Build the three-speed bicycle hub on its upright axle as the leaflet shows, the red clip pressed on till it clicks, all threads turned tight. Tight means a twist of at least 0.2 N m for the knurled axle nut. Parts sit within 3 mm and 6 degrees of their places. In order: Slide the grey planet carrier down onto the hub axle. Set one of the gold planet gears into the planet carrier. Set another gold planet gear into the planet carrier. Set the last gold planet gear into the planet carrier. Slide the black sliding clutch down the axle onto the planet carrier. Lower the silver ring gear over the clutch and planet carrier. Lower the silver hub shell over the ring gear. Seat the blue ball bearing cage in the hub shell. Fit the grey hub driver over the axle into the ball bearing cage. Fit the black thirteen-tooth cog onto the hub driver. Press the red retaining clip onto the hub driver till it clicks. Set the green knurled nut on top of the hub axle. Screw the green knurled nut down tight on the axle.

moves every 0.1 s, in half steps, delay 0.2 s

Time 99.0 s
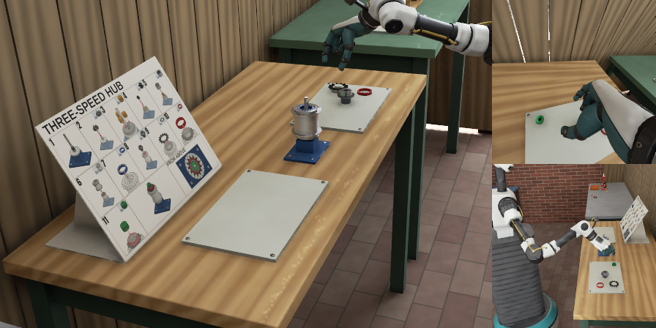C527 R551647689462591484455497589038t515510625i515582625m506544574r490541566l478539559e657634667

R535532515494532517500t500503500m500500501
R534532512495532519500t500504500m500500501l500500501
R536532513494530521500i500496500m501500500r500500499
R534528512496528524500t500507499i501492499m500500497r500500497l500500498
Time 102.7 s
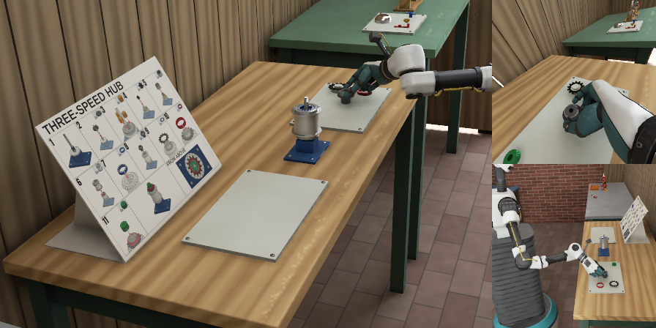C527 R561672699426567510513500599023t515520625i515574626m507544574r490540566l479539560e672648658

Rt500504500i500494500
Rt500505500i500499500
Rt500504499i500495499m500500499r500501500
Rt500508498i501491498m500500497r500501498l500500498
Rt501511497i502487497r500500497l501500497
Rm500500497r500500497
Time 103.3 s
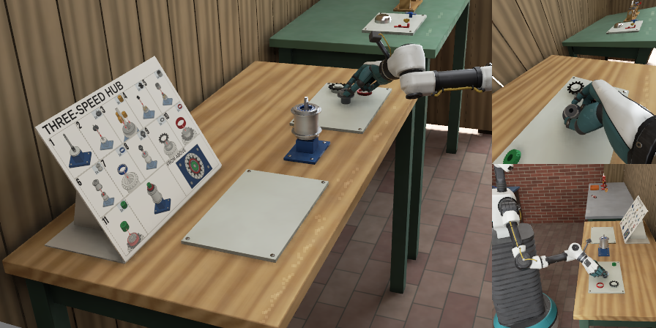C527 R561672699426567510513500599016t515526625i515570626m507544574r490540566l479539560e672648658

R503498499t501513497i501487497m500500497r500500497l501501497
Rm500500497r500500497
Rm500500497r500500497l500500498
Rt500509498i501491498m500500497r500500497l500500498
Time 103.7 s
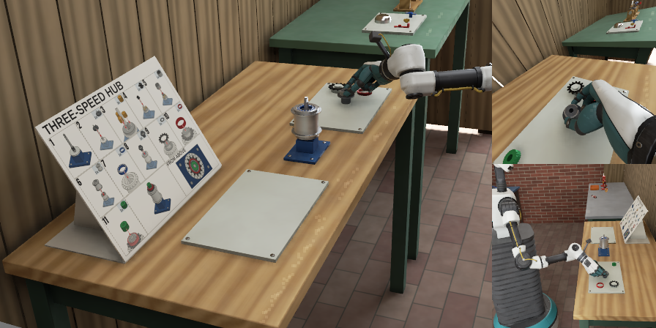C527 R561672699426567510513500599016t515526625i515569626m507544570r490540562l479540556e673648658

Rt500506499i501494499m500500497l500500498
Rr500501499l500501499
R499490497t500508498i501493499
R499478496r500502499
R490460486501498498500
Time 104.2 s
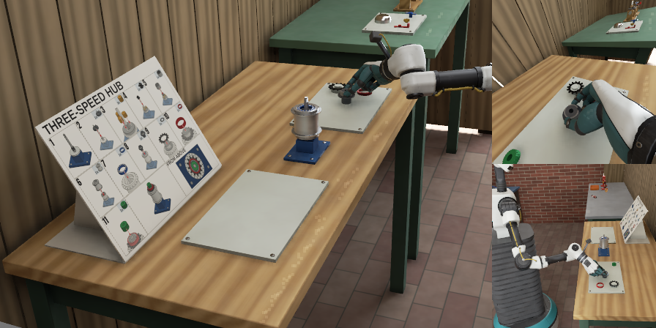C527 R561672699426567510513500599016t515525625i515569625m507544566r490540559l479540553e673648658

R477446468499494496500t501508498i501491498m500501500l500500499
R463434448500488494500i501490498m500501499
R454426434499482491500t502510498i501489497r499501499l500501499
R450424427502476490500t502512497i502488497m500500498r499501498l500501499
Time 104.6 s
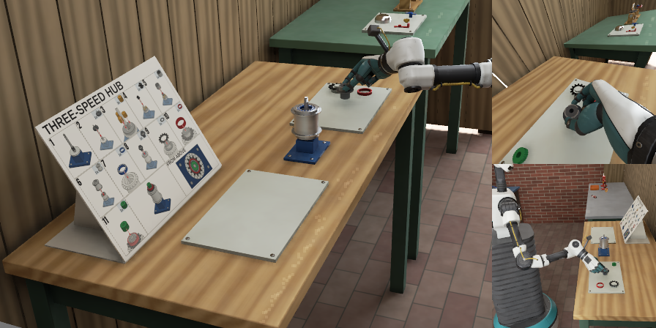C527 R559666696427568508511500599016t514526624i515570626m507544565r490542558l478541553e670647658

R450426422501474492500t502513497i502487497
R453428417500472494500t502515496i502486496
R457430414499470496500t502516496i502485496
R462438412501468498500
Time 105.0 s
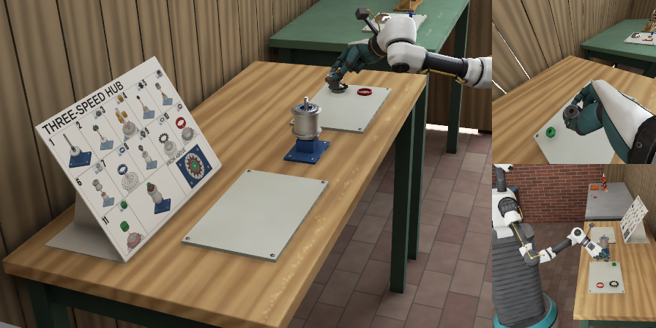C527 R549652682431573498497500600016t515526624i515569625m507545563r490543556l478542552e657650651

R462444405499468502500t502515496l500500499
R465452402499468504500
R465460398498466506500
R465468396497464508500
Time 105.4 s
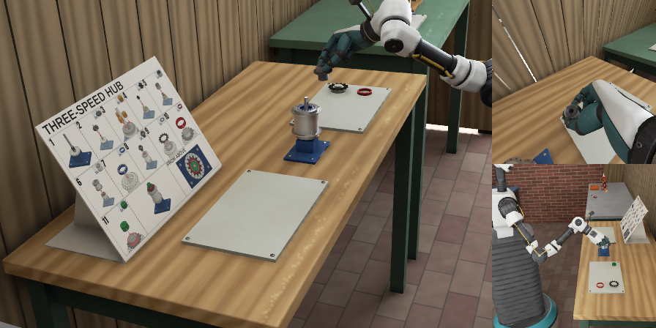C527 R540640664435574483475500597015t515526624i515568625m507544563r490543556l478542551e644651641

R468476395497462508500
R469484397495464509500
R470492406495466509500
R477504430495474507500
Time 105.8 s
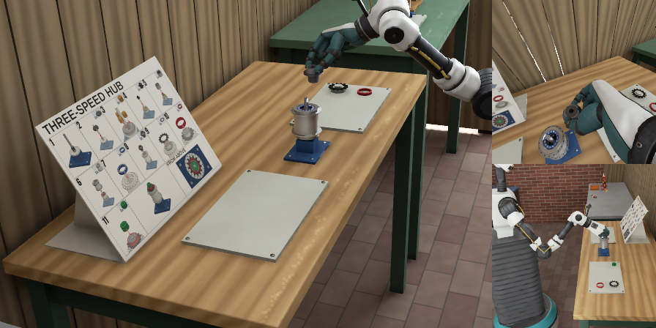C527 R533634643438571466452500588015t515526624i515568625m507544563r490543556l478542551e636653628

R488516462
R498518487499496502500
R503510497
hold
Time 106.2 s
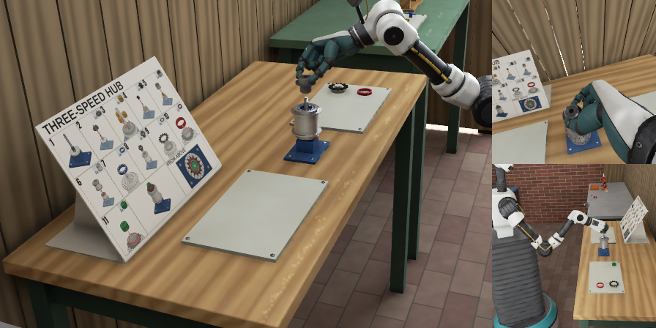C527 R527635628442567454437500578015t515526624i515568625m507544563r490543556l478542551e634654619

hold
hold
R501498496501500498500
R501500496501500496500
R501504498
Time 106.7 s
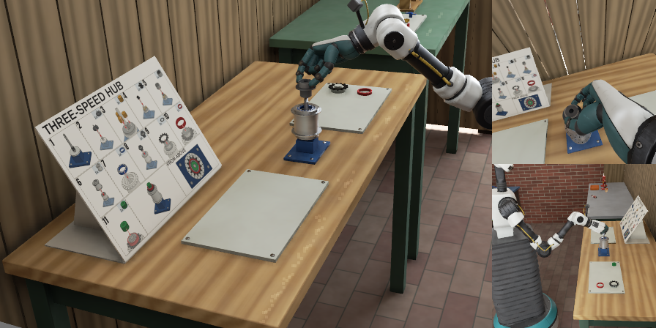C527 R528637628442567453437500578015t515526624i515568625m507544563r490543556l478542551e635654619

R503508499
R503512499
R503514499
R503522497
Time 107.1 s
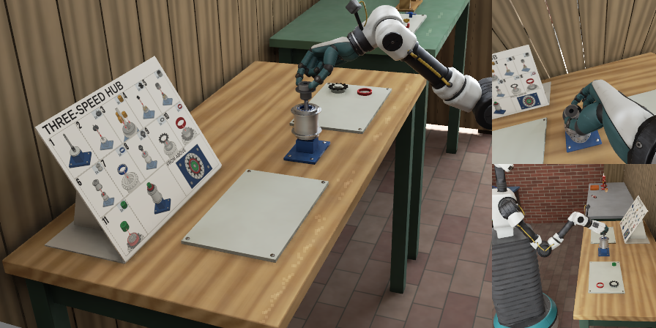C527 R527639627443568454437500578015t515526624i515568625m507544563r490543556l478542551e635654619

R503532497
R503540499
R503538499
R503522499
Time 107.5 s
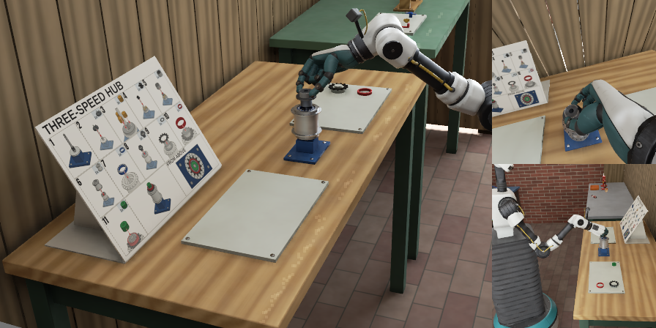C527 R527644627443568454437500578015t515526624i515568625m507544563r490543556l478542551e637656618

hold
hold
Rt501511497i502489497
R501496498t500504499i500496499
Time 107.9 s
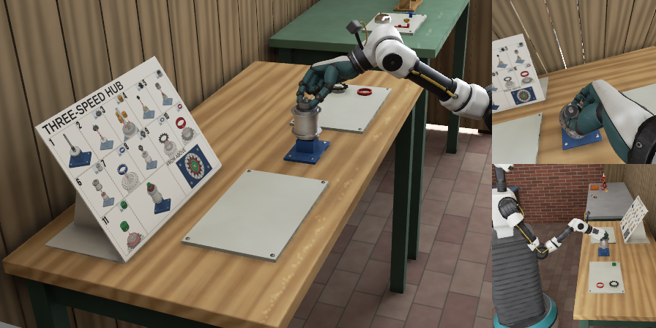C527 R528649628443568454437500578015t515526624i515568625m507544563r490543556l478542551e640658618

Rt500499500i500501500
Rt500497500i500503500
Rt500495500i500505500
Rt500493500i500506500m500499505r500498503l501499504
Rt500495500i500504500m500500506r501497504l500499503
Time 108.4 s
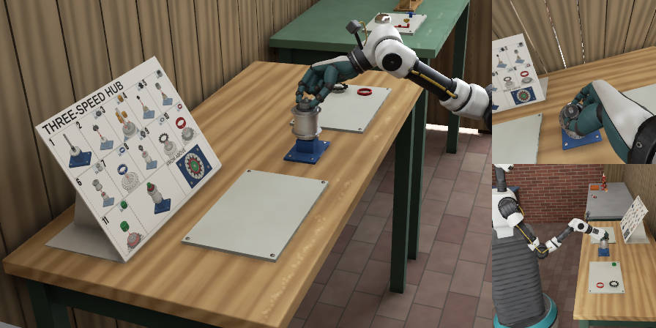C527 R527649628443568454437500578019t515523624i515571625m507544563r490543556l478542551e640657618

Rt500498500i500501500m500500506r500498506l501498505
R504490499t500493500i500507500m499500506l500499502
R514476507502502501500t500489500i500511500l500500502
R523468525503504499500t500490500m500500503r500500502l500500502
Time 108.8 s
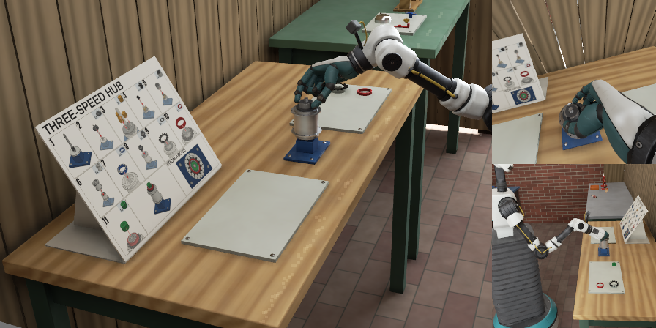C527 R527649628443568454437500578027t515518624i515576625m507544570r490540561l478540555e640657618

R530480553507508492500r500500502
R529498579509512486500m500500501r500500502l501500502
R529510596510514484500r500500502
R526518603509514486500l501500501
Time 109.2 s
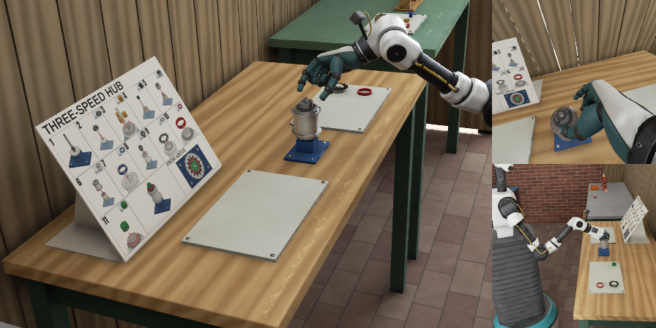C527 R532646635444571458440500580043t515507624i515586625m506544574r490540564l478540557e641657624

R523526602509514486500l500500501
R521530601509514488500
R521534601508514490500l500499501
R521536599507512492500
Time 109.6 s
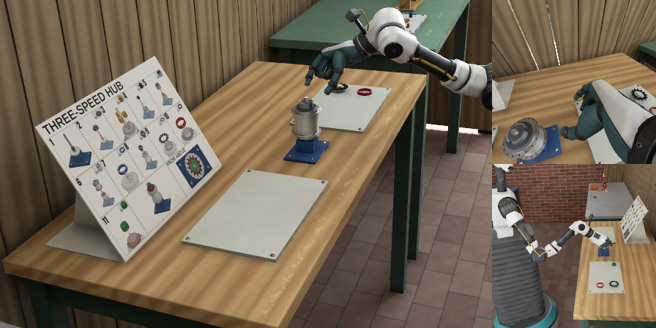C527 R537651657448579468448501586043t515507624i515586625m506544574r490540566l478540559e646652640

R523536602505512493500
R527536601502512494500
R532532599501512498500
R537530598501512503500
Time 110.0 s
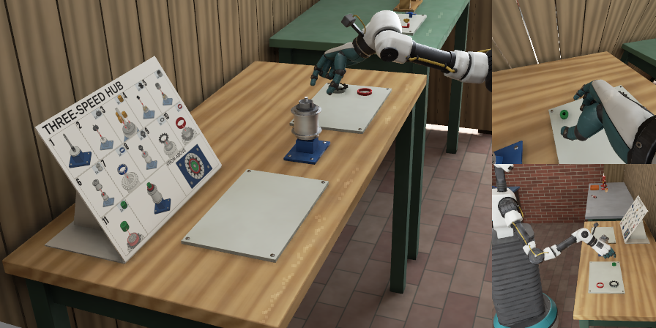C527 R541659678450583475456500590043t515507624i515586625m506544574r490540566l478539560e652647653

R543526599501512504500
R547522598498510506500
R554518596497510508500
R559514596497510508500
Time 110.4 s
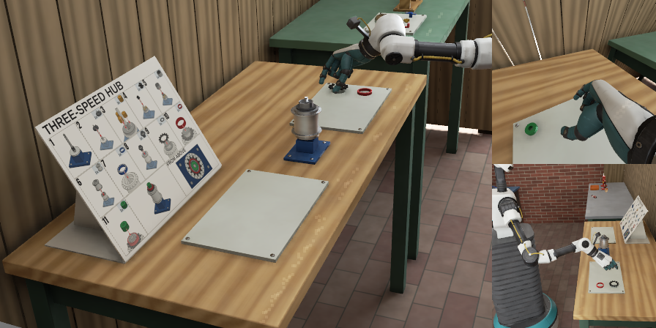C527 R549666698447582479463500593043t515507624i515586625m506544574r490540566l478539560e661639664

R562508593498512510500
R557506584498510510500
R539508557497506508500
R519510530498504506500
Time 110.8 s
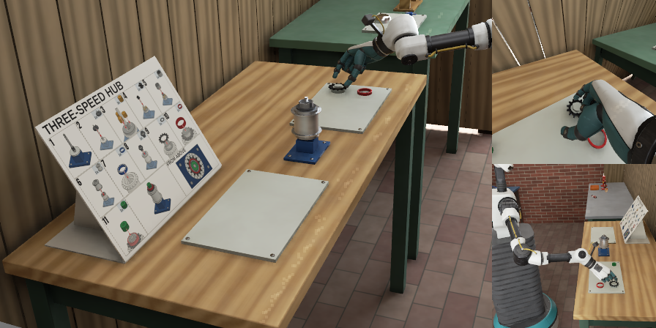C527 R561669718441578482470500595043t515507624i515586625m506544574r490540566l478539560e673626676

R507506511
hold
hold
hold
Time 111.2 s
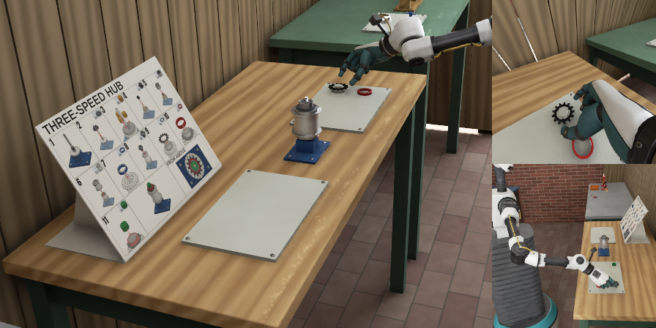C527 R564671725438576482472500596043t515507624i515586625m506544574r490540566l478539560e676622678

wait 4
R492506493
R478518490
R471524487503500499500
R474520489
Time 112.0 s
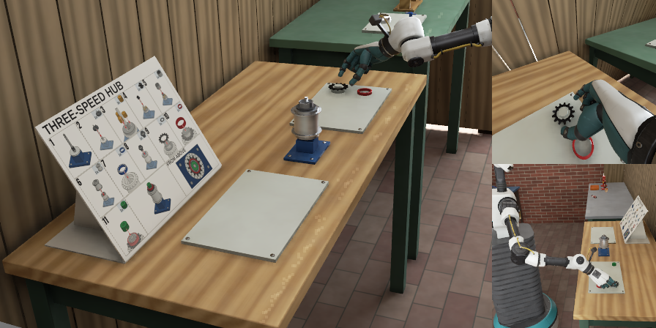C527 R564672724438576482472500596043t515507624i515586625m506544574r490540566l478539560e675624677

R486510493
hold
hold
R503496497
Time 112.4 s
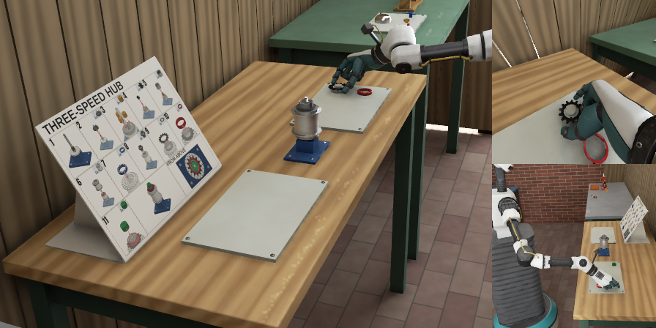C527 R558677723438577483472499596043t515507624i515586625m506544574r490540566l478539560e668633671

hold
Rt500505500i500495500
R501496498499502502500
Ri500495500
Rt500504500i500495500
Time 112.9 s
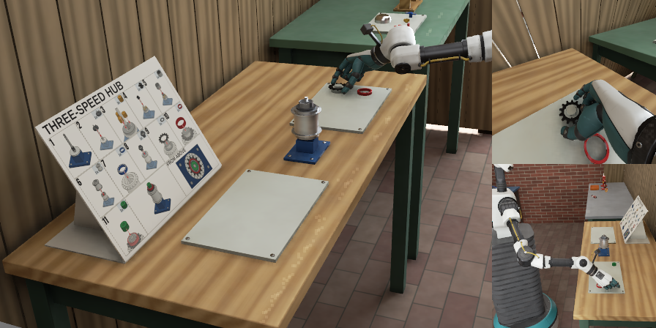C527 R558676723438577483472499596042t515508624i515585625m506544574r490540566l478539560e668633671

R503496497i500495500
Rt500504500i500495500
Rt500502500i500497500
Rt500507499i500493499m500500497r500500498l501501498
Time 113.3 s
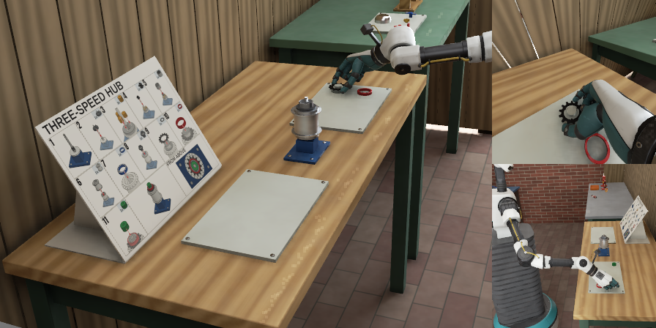C527 R558677723438576483473499596034t515512624i515580625m506544574r490540566l478539560e668633671

Rt501508499i501492499r500500497
Rt500510499i501491499m500500497r500500497l501501497
R501496498i501491499m500500497r500500497
Rm500500497r500500497l500500498
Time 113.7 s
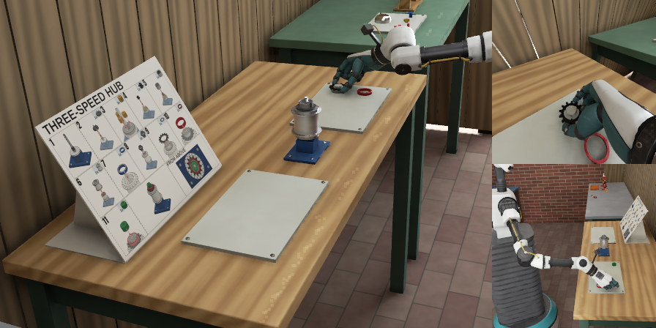C527 R558677723438576483473499596033t515513624i515578625m506544571r490540564l479540558e668633671

Rm500500497r500500497l500500498
R503494497t501511499i501489499m500500497r500500497l500500498
R503484497t501513499i501487498m500500497r500501497l500501498
R501472496t501514499m500500497l500501498
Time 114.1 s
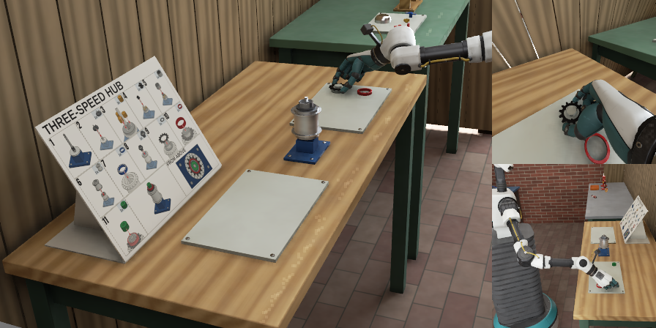C527 R558677723438576483473499596033t515513624i515578625m506544568r490540560l479540555e668633671

R497464490i501486498m500500497r500501498l500501498
R494464481m500501498r500501498l500501498
R484460456
R474454431499500502500
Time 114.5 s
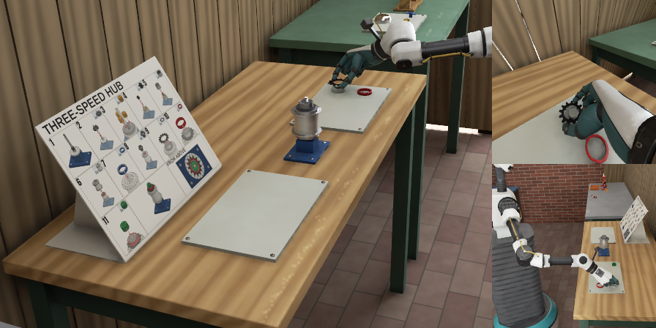C527 R558672722438576483473499596032t515514624i515578625m506544564r490541557l478541552e669631672

R466450411r500502499
R466450405
R466450400499500502500
R469450399
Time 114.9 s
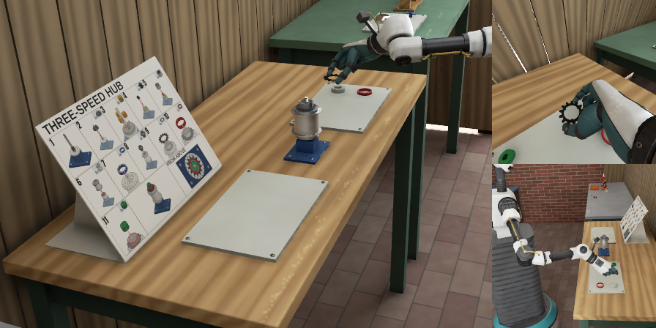C527 R552664708437576483474499596033t515514624i515578625m506545563r490543556l478542551e669632672

R470454400
R470456400
R471458398
R472460396
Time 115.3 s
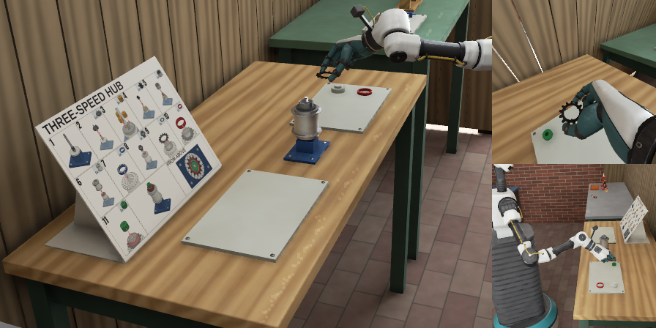C527 R545654688436575483474499596033t515514624i515578625m506545563r490543556l478542551e662640663

R474462395
R475464393
R474468395
R475472393
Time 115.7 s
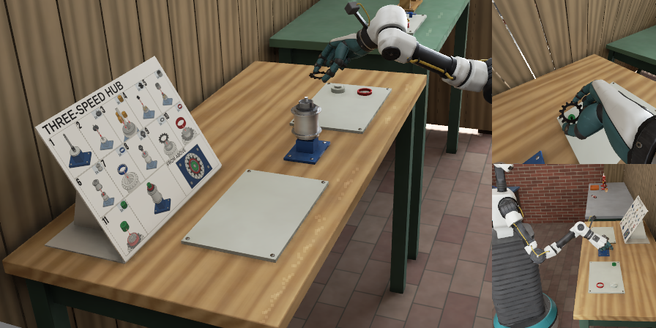C527 R539647668436575483474499596033t515514624i515578625m506545563r490543556l478542551e648651645

R473478392
R474480390
R471486394501500498500
R472492401
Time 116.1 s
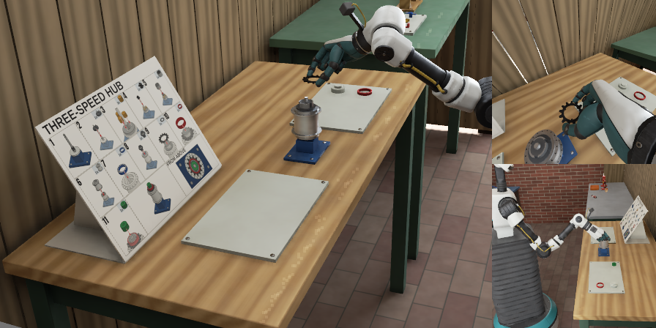C527 R533642646437575483474499596033t515514624i515578625m506545563r490543556l478542551e636655621

R479504424
R487514455
R494524481
R500526494
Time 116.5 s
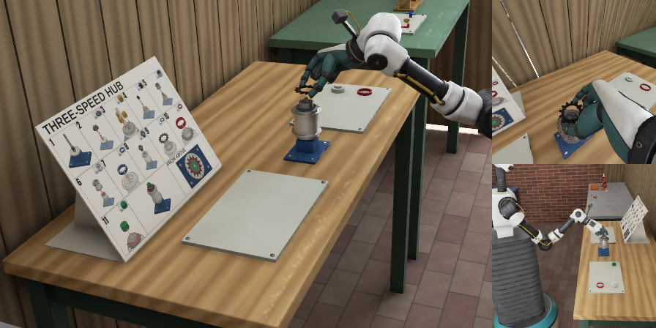C527 R528642628437576484474499596033t515514624i515578625m506545563r490543556l478542551e629652600

R503518499
hold
hold
hold
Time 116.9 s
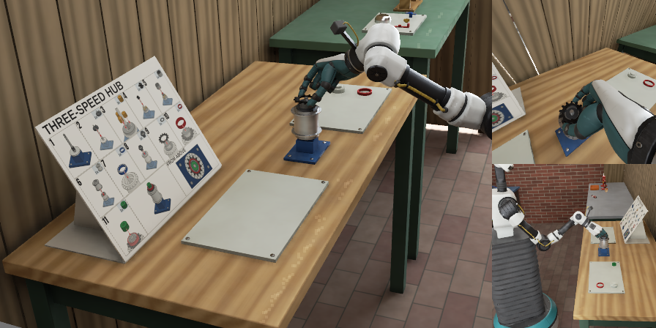C527 R527647627437576483474499596033t515514624i515578625m506545563r490543556l478542551e631654598

R501498498501500498500
R500502500
R501502498501498498500
R501500496
R504496495
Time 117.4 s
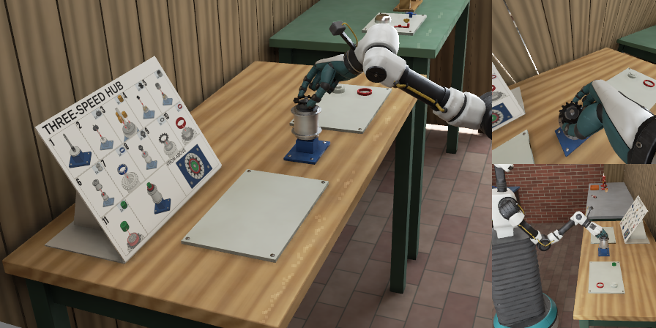C527 R527648627438577483474499596033t515514624i515578625m506545563r490543556l478542551e631653598

hold
R505498498
R504498501
R503498503
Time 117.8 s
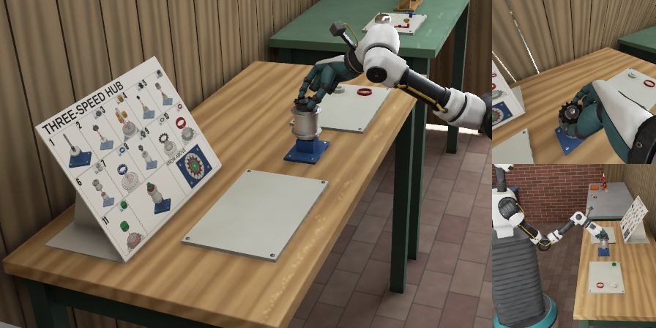C527 R527648627438577483473499596033t515514624i515578625m506545563r490543556l478542551e631654598

R501498503
R498498499
hold
R501498496
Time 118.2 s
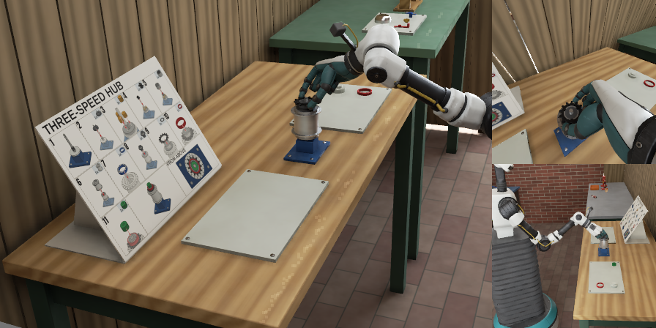C527 R527649628438577483473500596033t515514625i515577625m506545563r490543556l478542551e632654598

hold
R503498497
hold
hold
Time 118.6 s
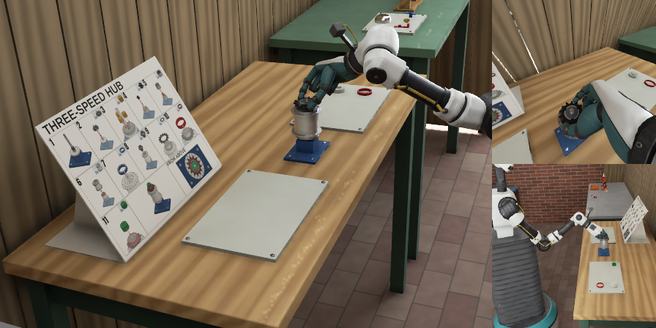C527 R527649628438577483473499596033t515513625i515577625m506545563r490543556l478542551e632654598

R501500496503504499500
R501502496505506498500
R499504496506506496500
R501504496504504495500
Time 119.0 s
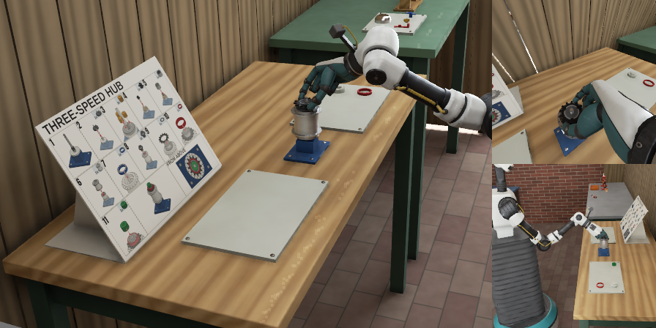C527 R527649627439577485474499597033t515513625i515577625m506545563r490543556l478542551e632654598

R501502496
hold
hold
Ri502487498m500500499
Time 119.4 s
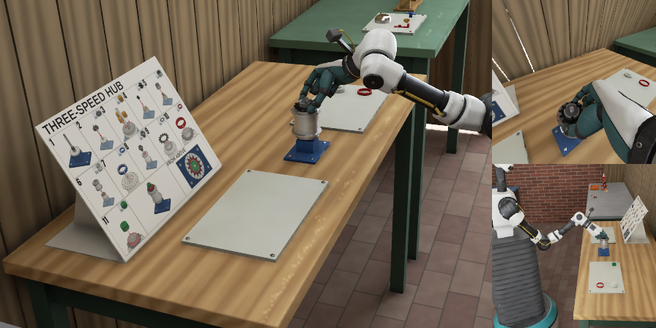C527 R527651627440579488477497597033t514513625i514577625m506545563r490543556l478542551e631653596

Rt501510499i502493500m501500500
Rt500499501i500505502m500499503r500499502
Rt501489501i500520500m500499506r500497503l501499502
Rt501481500i500524498m500500506r500498506
Rt501479498m500500506l500499504
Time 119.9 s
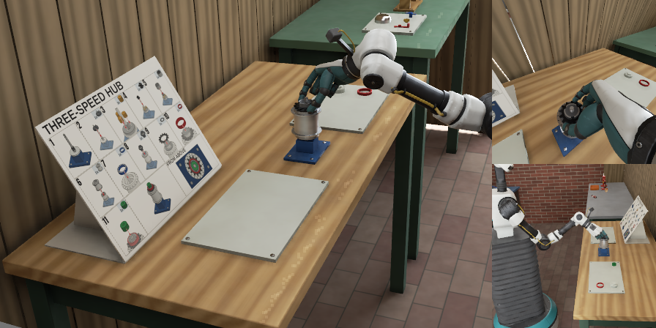C527 R527651627440579488476497597033t514514625i515580626m507544564r490543556l478542551e631653596

Rt500484497i500509498m500500506r500499503l500499503
Ri500504499r500500502l501497504
Rr500500502l501498503
Rt500499500r500500502
